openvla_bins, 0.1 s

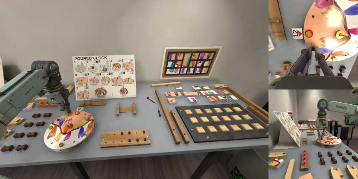R -366 120 594, 0 83 55, 7 55 -83, 9. Base. Camera 1363, 0 -83 -55

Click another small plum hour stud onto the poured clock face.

128 131 130 128 128 128 0 128 128 128
